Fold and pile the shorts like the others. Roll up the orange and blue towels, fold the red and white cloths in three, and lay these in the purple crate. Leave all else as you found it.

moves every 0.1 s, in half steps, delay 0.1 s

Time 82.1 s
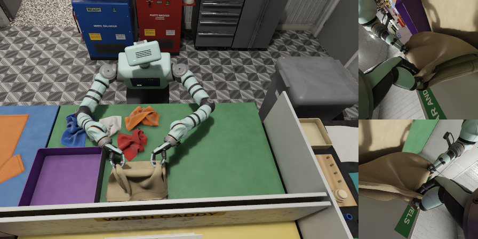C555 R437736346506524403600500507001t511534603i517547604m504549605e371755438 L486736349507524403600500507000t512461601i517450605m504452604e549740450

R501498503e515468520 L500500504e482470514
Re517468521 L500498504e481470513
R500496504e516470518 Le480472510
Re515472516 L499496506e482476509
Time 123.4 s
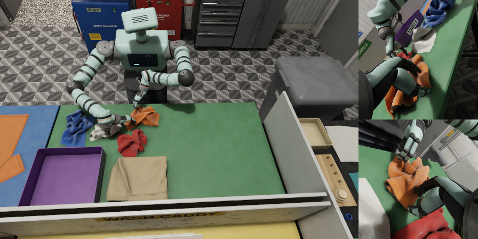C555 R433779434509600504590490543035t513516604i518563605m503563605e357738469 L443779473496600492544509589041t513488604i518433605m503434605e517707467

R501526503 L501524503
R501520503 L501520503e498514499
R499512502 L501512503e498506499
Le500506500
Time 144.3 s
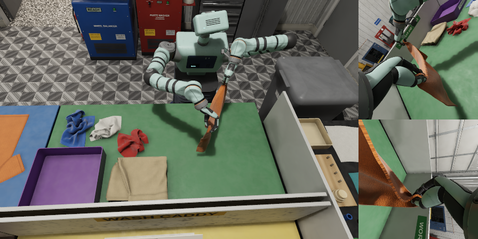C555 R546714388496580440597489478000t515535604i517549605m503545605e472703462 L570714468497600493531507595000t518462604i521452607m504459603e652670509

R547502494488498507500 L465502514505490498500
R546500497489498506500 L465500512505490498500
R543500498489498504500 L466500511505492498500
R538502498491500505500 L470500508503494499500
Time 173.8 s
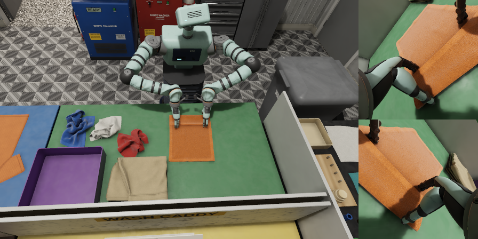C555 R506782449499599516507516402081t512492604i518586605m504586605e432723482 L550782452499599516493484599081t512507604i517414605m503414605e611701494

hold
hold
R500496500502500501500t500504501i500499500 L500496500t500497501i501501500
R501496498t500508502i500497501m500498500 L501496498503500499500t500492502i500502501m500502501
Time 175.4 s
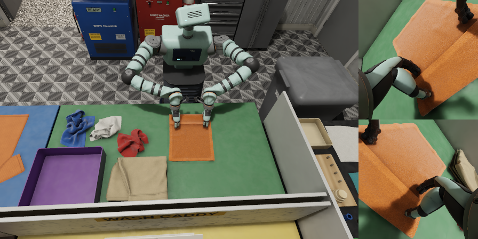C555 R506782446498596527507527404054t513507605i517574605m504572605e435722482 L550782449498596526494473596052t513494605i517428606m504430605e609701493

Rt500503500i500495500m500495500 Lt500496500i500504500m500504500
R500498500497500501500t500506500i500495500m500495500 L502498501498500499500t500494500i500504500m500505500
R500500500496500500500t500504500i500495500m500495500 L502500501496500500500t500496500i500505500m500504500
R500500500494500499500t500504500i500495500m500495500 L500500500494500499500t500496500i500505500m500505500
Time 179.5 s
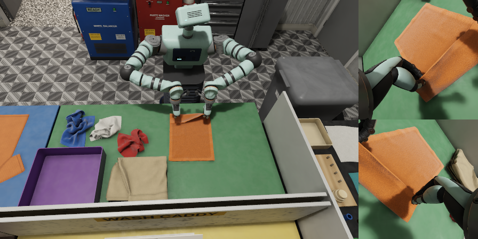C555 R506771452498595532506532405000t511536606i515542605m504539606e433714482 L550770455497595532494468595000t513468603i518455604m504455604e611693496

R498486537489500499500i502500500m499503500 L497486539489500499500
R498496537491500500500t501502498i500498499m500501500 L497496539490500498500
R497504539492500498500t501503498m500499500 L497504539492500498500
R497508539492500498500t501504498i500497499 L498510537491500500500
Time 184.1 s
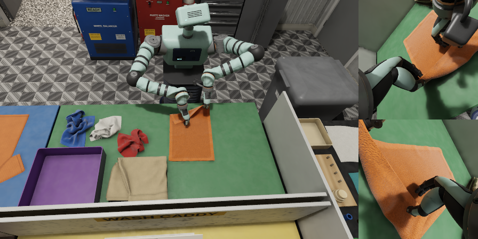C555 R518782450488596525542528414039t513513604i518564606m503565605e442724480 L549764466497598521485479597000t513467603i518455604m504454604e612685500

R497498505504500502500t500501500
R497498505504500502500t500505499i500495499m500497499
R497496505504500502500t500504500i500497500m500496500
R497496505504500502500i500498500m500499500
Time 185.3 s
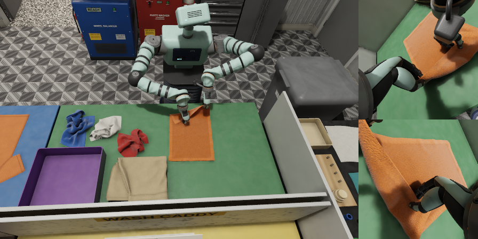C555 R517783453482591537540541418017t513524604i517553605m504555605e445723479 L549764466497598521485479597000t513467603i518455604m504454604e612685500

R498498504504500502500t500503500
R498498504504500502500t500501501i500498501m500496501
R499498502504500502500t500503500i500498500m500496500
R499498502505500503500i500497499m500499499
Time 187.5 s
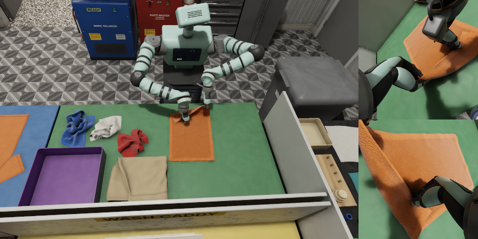C555 R517783454478587545538549422000t512533605i516542605m504541606e447722478 L549764466497598521485479597000t513467603i518455604m504454604e612685500

R491474509495508497500
R491474509493508497500
R489474508493510497500
R489476508495508497500
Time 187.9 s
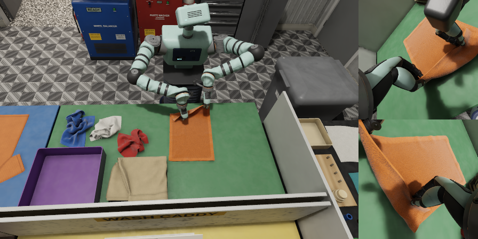C555 R515778455484590541533544417000t512533605i516542605m504541606e443718479 L549764466497598521485479597000t513467603i518455604m504454604e612685500

R492480507496506498500
R496486505498504499500
hold
hold
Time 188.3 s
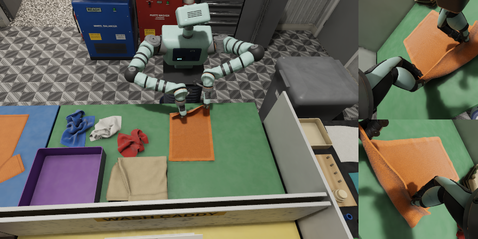C555 R513774456487591539530541414000t512533605i516542605m504541606e440716480 L549764466497598521485479597000t513467603i518455604m504454604e612685500

hold
R496492509496502498500 L501500503500504500500
R491488515495506497500 L501506503502508501500
R488486521495508497500 L500508504503510504500
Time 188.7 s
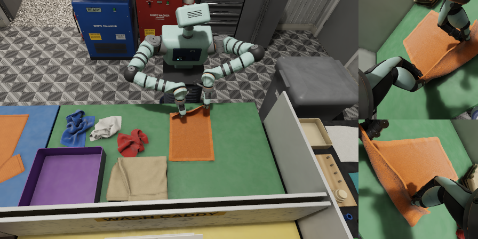C555 R513773457488592537529539413000t512533605i516542605m504541606e439715480 L549765466497598521487479597000t513467603i518455604m504454604e612685500

R487488523493508497500 L502510505503510504500
R486488524491508496500 L501512507504512502500
R485490526491510496500 L501514507504514502500
R486492529491512496500 L500514509505514503500
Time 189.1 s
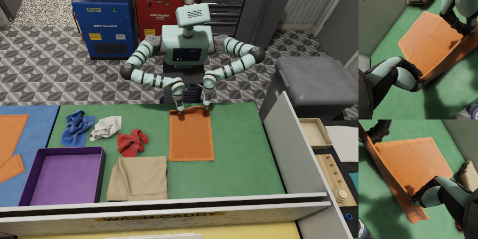C555 R510771461493594532524533409000t512533605i516542605m504541606e434713482 L549768467497597524496476597000t513467603i518455604m504454604e615688500

R490494531491510496500 L501514512504514502500
R494496531493506497500 L500512513499510502500t500494498
R496500531492504498500 L499512515497506501500
R497504530491502500500 L499512522494504499500e499504497
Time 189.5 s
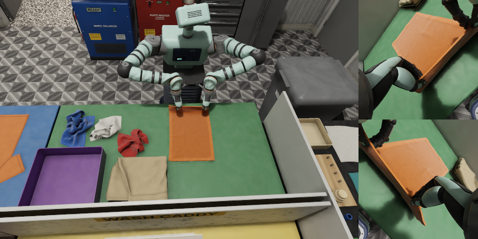C555 R508771467498596526519526405000t512533605i516542605m504541606e430711484 L549771469498597525505475597000t514467603i518455604m504455604e617692500

R498508528491500500500 L498512528491502500500e501504498
R497512525494500499500 L500510529493500501500e501508498
R497512525494500499500 L500510529494500499500e497506496
R499510522494500499500 L499506526494500499500
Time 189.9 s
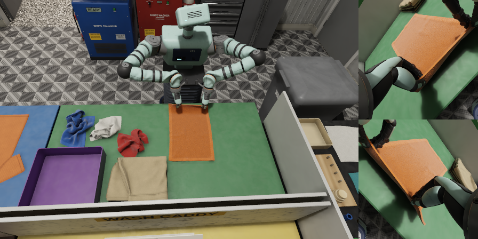C555 R508774473499598520519520404000t512533606i516542605m504541606e430712483 L549774475498598520506480598000t514467603i518455604m504455604e617693500

R499508517496500500500 L498504523496500500500
R499506513 L499502515
hold
hold
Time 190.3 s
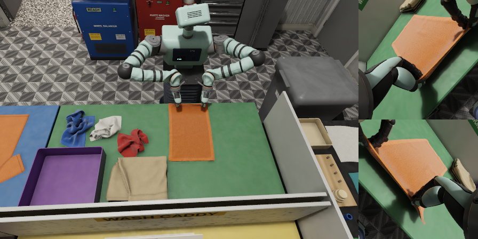C555 R508776476499598517519517403000t512533606i516542605m504541606e431713483 L549776478498598517506483598000t514467603i518454604m504455604e617693499

hold
R501494494503500499500 L501496494503500499500
R500492487506500501500 L501494487504500500500
R500494482508500502500 L501494483509500500500
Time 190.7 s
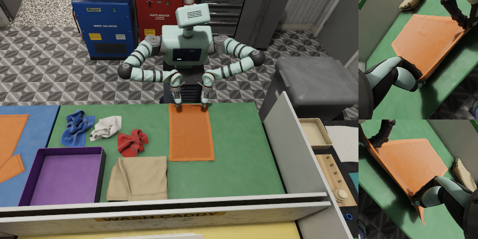C555 R508775474499598519519519404000t512533606i516542605m504541606e430713483 L549775477499598519506481598000t514467603i518454604m504455604e617693499

R500494480509500500500 L502494481511500501500
R500496480511500501500 L500494480511500501500
R500498480513500501500 L500496480511500501500
R500500480513500501500 L502500481513500501500
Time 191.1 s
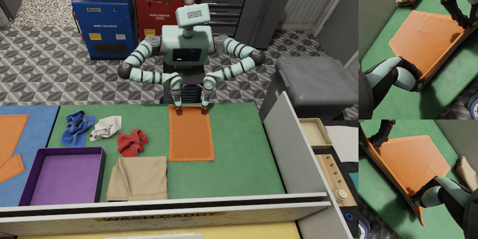C555 R508775470498596527518527405000t512533606i516542605m504541606e430713483 L549775473498596527506473596000t514467603i518455604m504455604e617693500

R500504482513500500500 L501504483514500502500
R501506483513500500500 L501508483513500500500
R501508485513500500500 L501508483513500500500
R500508487513500500500 L502508486513500501500
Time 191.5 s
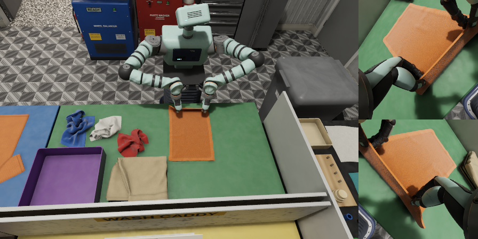C555 R508777466497593537518537409000t512533605i516542605m504541606e432714483 L549776469498593537506463593000t514467603i518455604m504455604e616694498

R500510487513500501500 L501510487513500501500
R501512489511500501500 L501514489511500501500
R500514491509500500500 L500514491511500501500
R500514491508500502500 L501512494508500502500
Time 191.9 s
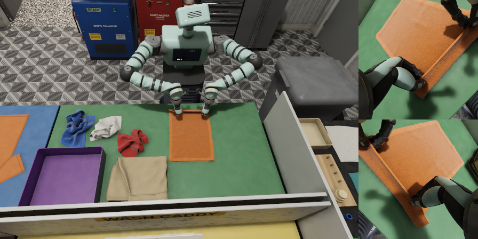C555 R509780463497589546518546413000t512533605i516542605m504541606e433717482 L549780466497589546507454589000t514467603i518455604m504455604e614698496

R499512493508500502500 L501510494506500501500
L502506496
hold
hold
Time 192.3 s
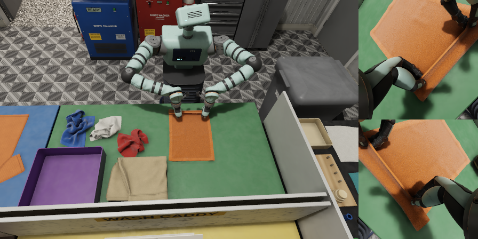C555 R509782462496587550518550415000t512533605i516542605m504541606e435719481 L550782464497587550507451587000t514467603i518455604m504455604e613700495

hold
R499496502489500499500t502517494i500490496m500495497 L499496502492500498500
R499496502480500500500t502511496i501494498m500498498 L499496502481500498500
R501496503478500499500t501500499i502504500m500506499 L500496504479500497500t500496499i500503500
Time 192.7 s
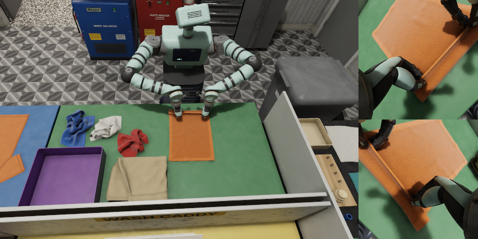C555 R509782462497589545518545412000t512533605i516542605m504541606e434719482 L549782464497589546506455589000t514467603i518455604m504455604e613700495

R501496503478498501500t501502499i502502500m500503499 L500496504479500497500t499501501i500498501m500497501
R499498502478498501500t500496499i501509500m500508500 L499496502477500498500t499504501i500495501m500495501
R499498502479500501500t500501499i500505499m500502500 L499496502477500498500t499505501i500494501m500494501
R500496504479500501500t500495499i500512498m500506500 L501496503479500497500t500506501i500494500m500495500
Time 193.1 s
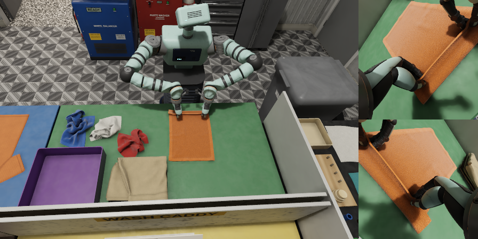C555 R509782461496595532519532407002t513531605i518545606m504546605e433718482 L549782464499595532506468595004t513469604i518452605m504452605e614698496

R500496504478500499500t500499500i500503500m500501500 L501498503479500497500t500503500i500497500
R500498504479500497500t500495500i500505500m500505500 L500498504478500499500t500503500i500498500m500497500
R498498504479500497500i500501500 L500498504478500499500i500498500
R498498504479500497500t500495500i500503500m500504500 L500500504480500500500t500502500i500498500m500498500
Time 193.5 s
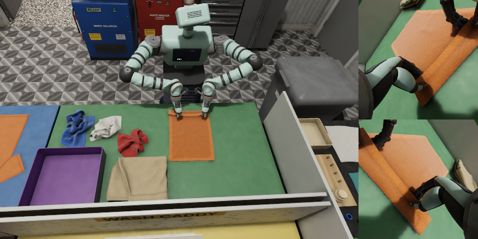C555 R509782461497599514519515403012t513527604i518553605m504552605e432719482 L550782464500599514505486599015t513474604i518447605m504447605e614699496

R500500504479500497500t500497500i500501500 L500500504479500501500t500503500i500497500m500498500e501508498
R500500504479500497500t500497500i500502500m500503500 L500498504479500501500m500498500
R500498504480500495500t500497500i500502500m500503500 L500498504479500501500t500503500i500498500m500497500
R500498504480500495500i500503500 L500500504479500501500m500498500
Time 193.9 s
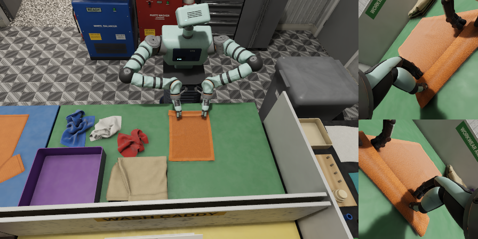C555 R509782461500600499519499402019t512523604i518555605m504555605e431721483 L550782464500600499505501600020t513477604i518444605m504444605e615700496

R500500504479500497500t500497500i500503500m500502500 L500500504479500501500t500502500i500498500m500498500
R500500504479500497500m500502500 L500500504479500501500
R500500504479500497500 L498500504479500501500
L498500504t500501500
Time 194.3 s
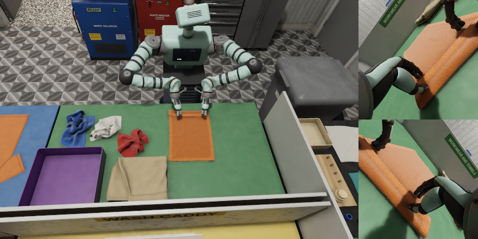C555 R509783461503599483519483403025t512521604i518558605m504558605e430725484 L550783463499599483505517598024t512479604i518442605m504442605e616704496

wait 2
Rt501499500 Lt501502501
R499498502
R498498504496500498500t501501500m500499500 L500496504496500500500t501499500i500502500m500501500
R499496506492500498500t501506499i500497499m500498499 L499496506491500500500t501494499i500505499m500503500
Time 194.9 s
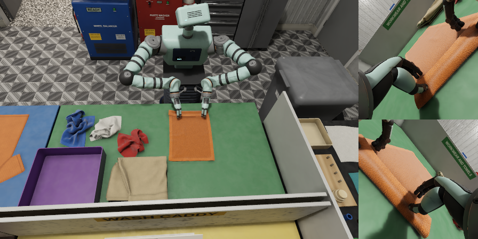C555 R509783461504598480519480404026t512520604i518559605m504559605e430727484 L550783464499598480505520598025t512479605i518442605m504442605e616706495

R499494506487500499500t500500501i500499500m500499500 L501496507488500501500t500499500i500501500m500501500
R499494506486500498500t500503500i500498500m500499500 L501494507487500500500t500495499i500502499m500501499
R500494509487500499500t500500501i500500501m500499501 L498494508487500500500t500500501i500501500m500502500
R500494509487500499500i500501500m499500500e503506499 L498494508487500500500t500499500i500501500m500501500
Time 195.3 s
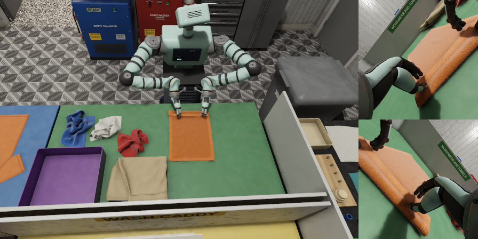C555 R508782461505596474518473405022t513523604i518557605m504557605e430729484 L550782464498596474505526596019t513476604i518445605m504444605e616709495

R499494506498500499500t500504499i500498499m500498499 L499494506498500499500t500496499i500503500m500502500
R501498503516500503500t500501500i500498500m500497500 L501498503516500499500t500500499i500499500m500499500e499474502
R500500500529500505500t500502499i500499500m500499500 L500498500529500498500t500497500i500501500m500501500
R500498500532500506500t500506499i500498500m500499500 L500498500534500498500t500502501i500500501
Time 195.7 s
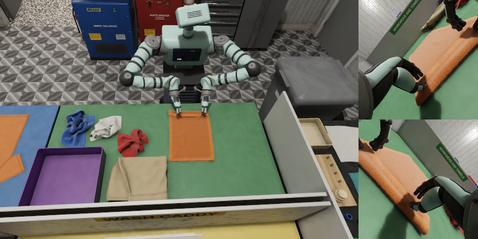C555 R508782463505596473518473406017t513526604i518556605m503555605e430728484 L550782465499596473505527596014t513473603i518447605m504445605e616708495

R500498500534500507500t500500501i500498500m500498500 L498498499534500498500t500501500i500501500
R500498500535500505500t500501500i500499500m500499500 L497500501534500498500t500495499i500504499m500503500
R500498500533500505500t500498500m500498500 L500500500534500498500t500500501i500501500m500499500
R500500500532500506500t500502500 L500498500534500498500t500497500i500502500m500501500e487474500
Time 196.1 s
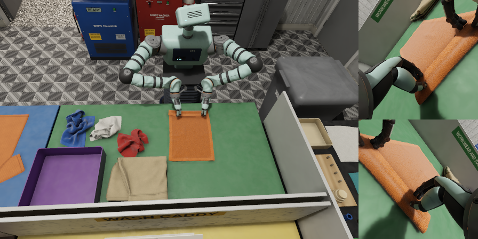C555 R508783463500600499519499402014t513527604i518554605m503554605e431722483 L549783466500600498505502600013t513473604i518448605m504446605e615701496

R502498501528500506500t500501500m500499500 L499496502528500498500m500499500
R503494504517500501500t500499500m500501500 L498494504518500500500t500501500i500499500
R501494507509500500500t500494500i500503500m500505500 L499496506511500501500t500507500i500494500m500496500
R499494506508500502500t500493500i500504500 L499494506507500499500t500508500i500493500
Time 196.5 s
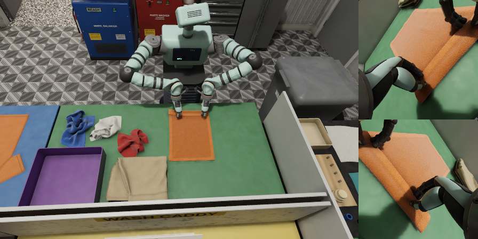C555 R509783464497598518519519404013t513528604i518554605m503553605e432719483 L549782466501598519505481598011t513471604i518449605m504446605e613697496

R499494506507500503500t500493500i500504500m500505500 L499494506507500499500t500507500m500496500
R499494506506500501500t500494500i500504500m500504500 L499496506507500499500t500506500i500495500m500496500
R499496506506500501500t500495500i500505500m500505500 L499496506507500499500t500506500i500495500m500495500
R499496506508500502500t500495500m500504500 L499494506507500499500i500495500m500496500
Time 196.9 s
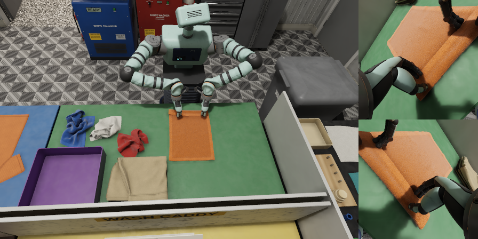C555 R509782465496597524519524405026t513520604i518559605m503559605e433718482 L549782467501597524505476597025t513479604i518442605m504441605e613696496

R499496506504500502500t500495500i500504500m500504500 L499496506502500501500t500505500i500495500m500496500
R498498508494500499500t500496500i500504500m500504500 L500498509493500501500t500504500i500496500m500496500
R499500511487500499500t500495500i500505500m500505500 L501500512487500500500t500505500i500495500m500495500
R499498511486500498500 L499500511487500500500i500495500
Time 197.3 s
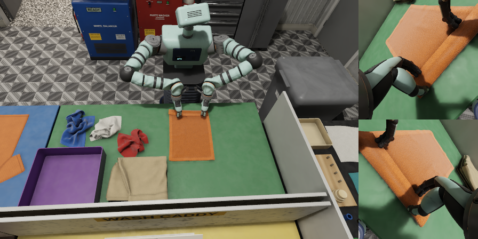C555 R508782466495597525519526405037t513515604i518564605m503564605e433718482 L549782468501597525505475597036t513485604i518436605m504436605e613696496

R499498511484500497500t500495500i500504500m500504500 L499500511487500500500t500505500i500494500m500495500
R499500511486500498500i500504500m500503500 L499500511487500500500i500495501m500495501
R498502508484500497500 L500500509482500500500i500496501
R499502506478500496500 L501502507478500501500i500497500
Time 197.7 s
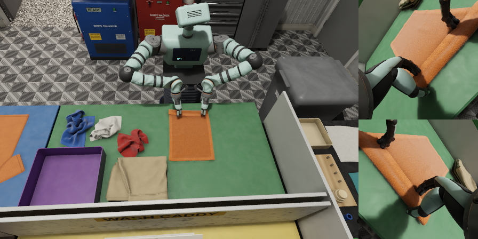C555 R508782468497599514519514403047t513510604i518569605m503569605e432719483 L549782470501599515505485599047t512490604i518430605m504430605e614697496

R499504506476500495500t500499500m500501500 L499506506475500501500i500498500
R499504506476500495500 L499506506475500501500
R499504506476500495500 L501506507475500501500m500499499
R499506506474500494500e503524499 L501506507475500501500
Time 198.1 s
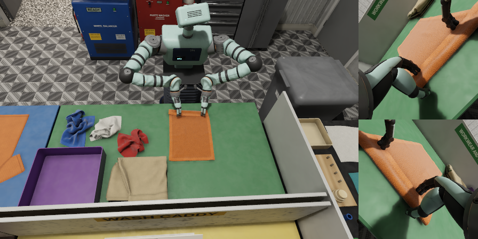C555 R508784468501600497519497402049t512509604i518570605m503570605e431723483 L549783471500600497505503600050t512491604i518428605m504428606e614701495

R499504506479500497500 L500504504479500501500m500500499e497522492
Li500501500m500501500
Lt501501501
R500504500 L500504500i500502500
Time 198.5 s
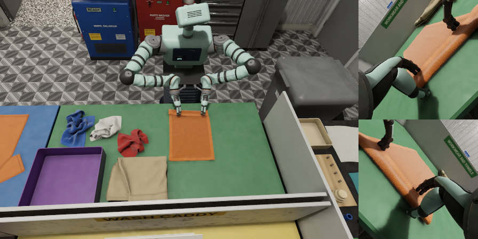C555 R508784468503599483519483403049t512509604i518570605m503570605e431725483 L549784471499599483505517598051t512491604i518428606m504428605e613705494

Rt501498501 Lm500501500
R500504500498500499500t501502500i500498500m500499500 L501504498498500499500t501499500i500499500m500500501
R499504497496500498500t501507500i500495500m500498500 L502504496496500500500t501495500i500502500m500501500
R500504496496502500500t501511499i500493500m500497500 Lt501490500i500505500m500503500
R501504494496502500500t501515499i499492500m500495500 L501506494496500500500t501488499i500506499
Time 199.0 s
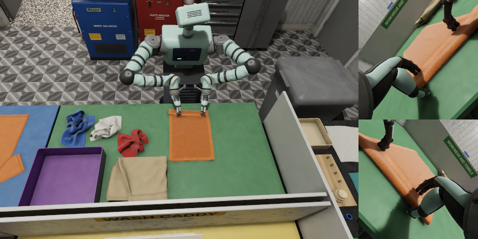C555 R508784468504598483519482403047t512510604i518568605m503570605e431726483 L549784471499598482505518598050t512491604i518429606m504429605e614705494

R501504494494500499500t501510499 L502504492494500499500t501490499i500505499m500504499
R500500496494500499500t501511498i500492499m500494499 L501504494494500499500t501490498i500506499m500505499
R499500497494500499500t500509499i500493499m500494499 L502502496494500499500t500494500m500505500
R499498497494500499500t500506499i500494499m500495499 L502500496493500501500t500494499i500505500m500504500
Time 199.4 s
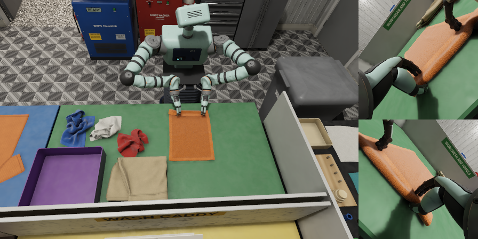C555 R508785467504598479518479404026t514524603i517560605m503564605e431727483 L549784470499598479506521598032t513480603i518436605m504434604e614706494

R499498497494500499500t500505499i500495499m500495499 L501500498493500501500t500495500i500505500m500504500
R501498498494500499500t500502500m500496500 L501500498494500499500t500495500i500505500m500504500
R501498498496500500500t500503500i500496500m500497500 L499498497494498499500t500495500m500504500
R499496497496500500500m500498500 L499498497496498500500t500495499i500504499m500505499
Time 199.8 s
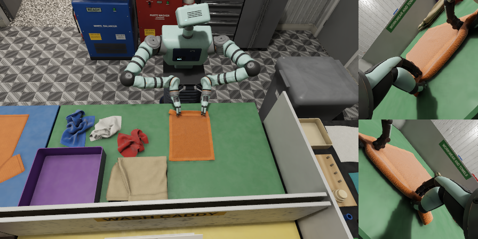C555 R508785466505597474518474405013t514530602i517554604m503558604e431729484 L549784468498597474506526596020t513473603i518442605m504439605e614708494

R499496497496500498500t500505499i500495500m500497500 L502498496496500500500t500496499i500504500
R501498498496500498500i500496499m500497500 L501498498496500500500t500496499i500504500m500504500
R501498498494500499500t500505499i500495499m500496500 L501498498496500500500
R501496498494500499500t500505499 L501496498496500500500t500497499i500503499m500503500
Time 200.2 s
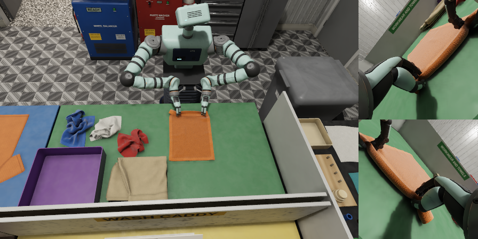C555 R508785465506596472518471406008t514532602i517551604m503555604e431729484 L549784467498596471505529596011t514468602i518446604m504444604e614709494

R500496500494500499500t500506498i500495498m500497499 L501496498494500499500i500503499m500503500
R500498500494500499500t500506498i500494498m500497499 L498498499493500501500t500497499i500503499
R500498500494500499500m500497499 L498498499491500500500e506522501
R501498498492500498500 L501498498491500500500m500502499
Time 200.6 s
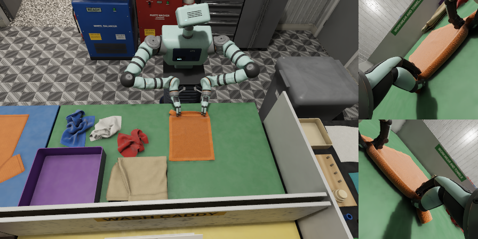C555 R508784464506594467518467407005t514533602i518550604m503552604e431731484 L549784467498594467505533594008t514467602i518448604m504446605e614711494

R500498500492500498500 L500498500493500501500t500497499i500503499e507524503
Rt500506498
hold
hold
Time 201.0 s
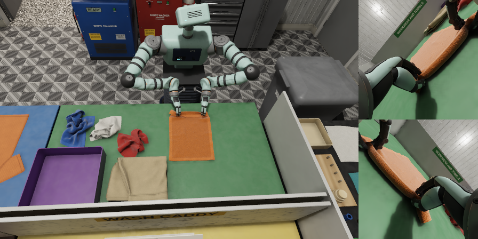C555 R508784463507593463517462409005t514533602i518550604m503551604e431732484 L549784466498593463505538593007t514467602i518449604m504446604e615715494

R500492500506500501500 L502494501507500499500
R501488498514500504500 L500490500514500498500
R500486500520500505500t499505499 L500486500519500498500
R500484500522500506500i499495499e503460495 L500484500521500497500
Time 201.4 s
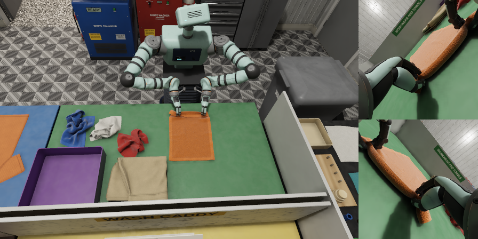C555 R508783463506594467518467407005t515533602i518550604m503551604e431730484 L549783466498594467505533594007t514467602i518449604m504447604e616713494

R501482498523500507500 L499482497524500496500
R501480498526500506500m500498500 L499480497528500498500
R502478496529500505500i500494498 L499478497531500499500
R501478494531500504500t500506498 L500478496530500501500e499456511
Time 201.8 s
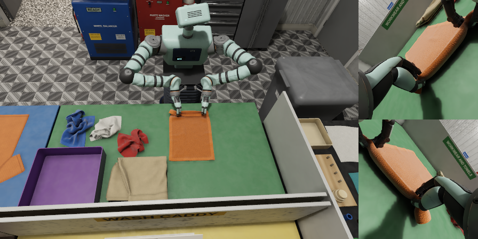C555 R508781463501599485519485403005t514533603i517550605m503551604e431721483 L550780466501599485506515599007t514467602i518449604m504447604e616704496

R500478491532500502500m500498500 L501478489530500501500e502462510
R501478489532500502500 L501478487532500502500e498472508
R500484487532500502500 L501484487534500503500e500484504
R500488487532500502500 L500488487532500502500e492490498
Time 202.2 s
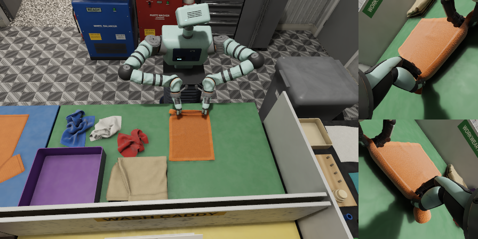C555 R509777462499600509519510402004t514533603i518549604m503550604e431715483 L550777464500600509506491599006t514467602i518449603m504447604e616696498

R500496487532500502500t500507498 L500496487532500502500
R501496487530500501500 L500496487530500501500
R501500489530500501500 L501500489530500503500
R501498487528500502500 L501498487528500502500
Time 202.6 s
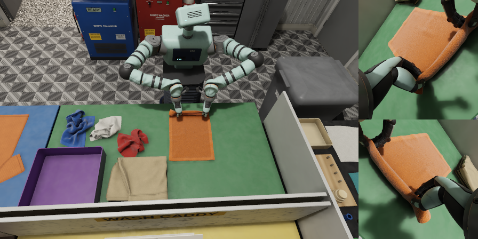C555 R509776459497594533519533408004t514533603i518549604m503550604e433713482 L550775462498594534506467594006t514467602i518450603m504447604e614695497

R501500487526500501500i500494499m500498500 L501500487526500501500
R501500489522500501500 L502500490523500502500
R500500491519500502500 L502500492520500500500
R499500493517500501500t500509497i499494498m501498499 L501500494515500501500
